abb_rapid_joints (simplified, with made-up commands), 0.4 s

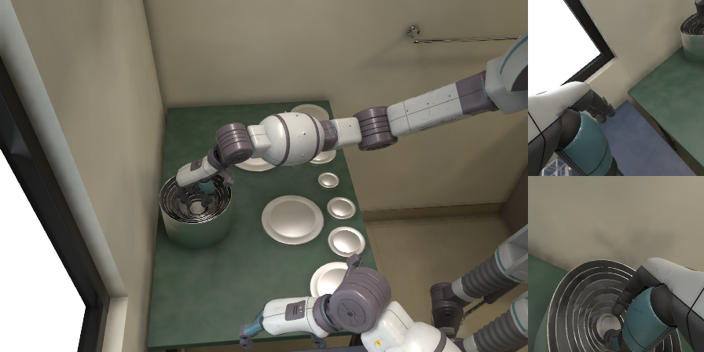R joints 59 18 -36 78 17 -74 31, 877 -119 92, 1 -2 -100, 100 -1 1, 13, tips 21 35 153, 23 81 154, 9 54 93. L joints 31 52 -12 127 40 -86 35, 599 324 213, 1 -1 -100, -100 1 -1, 119, tips 21 14 152, 30 -130 154, 5 -130 155. Torso joints 526. Base. Camera 607 755 1141, 6 -69 -72, -100 -9 0
T_ROB_R: MoveAbsJ [59.5,17.6,-36.3,78.1,17.5,-74.0,30.9], v10, fine, tool0;
T_ROB_R: g_MoveTo 12.5;
T_ROB_R: Set_thumb [21.3,34.8,152.7];
T_ROB_R: Set_index [23.0,81.3,154.3];
T_ROB_R: Set_middle [8.6,54.1,92.6];
T_ROB_L: MoveAbsJ [31.4,51.6,-12.0,127.0,39.7,-85.8,35.0], v10, fine, tool0;
T_ROB_L: g_MoveTo 119.0;
T_ROB_L: Set_thumb [21.3,13.9,151.8];
T_ROB_L: Set_index [29.9,-129.6,153.6];
T_ROB_L: Set_middle [5.5,-130.2,154.8];
Set_torso [525.9];
Set_base [0.0,0.0,0.0];

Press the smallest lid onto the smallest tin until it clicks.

T_ROB_R: MoveAbsJ [58.0,18.4,-33.7,78.5,21.1,-71.4,30.3], v30, fine, tool0;
T_ROB_R: g_MoveTo 12.8;
T_ROB_R: Set_thumb [21.4,34.5,152.8];
T_ROB_R: Set_index [22.8,81.3,154.3];
T_ROB_R: Set_middle [8.6,54.2,93.1];
T_ROB_L: MoveAbsJ [31.5,51.6,-12.1,127.0,39.7,-85.9,35.1], v10, fine, tool0;
T_ROB_L: Set_thumb [21.3,13.5,151.9];
T_ROB_L: Set_index [30.0,-129.6,153.6];
T_ROB_L: Set_middle [5.2,-129.9,154.9];
